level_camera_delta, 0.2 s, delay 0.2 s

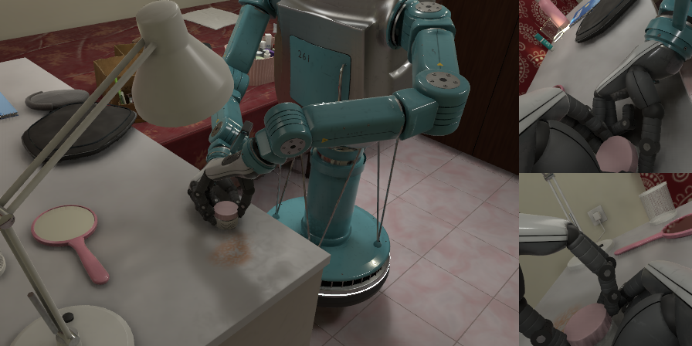R -31 594 774, 46 35 -82, -87 0 -49, 23, tips 17 18 124, 15 69 125, 6 45 63. L -26 572 769, 0 100 0, 96 0 -29, 38, tips 21 -20 124, 20 -74 125, 3 -71 125. Camera 609, 4 54 84, 100 -7 0

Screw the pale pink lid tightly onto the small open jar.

R501500499500498500501t500499500i499502500m500500500 L500501501500499500502t500501500i500498500m500499500
